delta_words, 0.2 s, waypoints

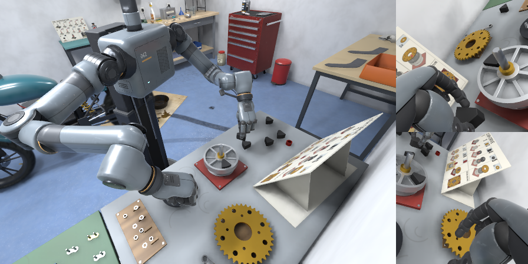R -71 478 267, 0 100 0, 98 0 21, 20, tips 17 21 124, 26 72 125, 6 44 75, -13 40 66. L 160 537 599, 0 100 -4, -13 4 99, 11, tips 16 -28 124, 25 -67 125, 6 -45 66, -13 -42 59. Base. Camera 668, -4 66 75, 100 6 0

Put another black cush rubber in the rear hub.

R right 0 open 1t500500500i500500500m500500499r500500500 L left 22 up 11 near 25 ccw 8 close 11t503493498i499508498m500500500r500499499 B500500500
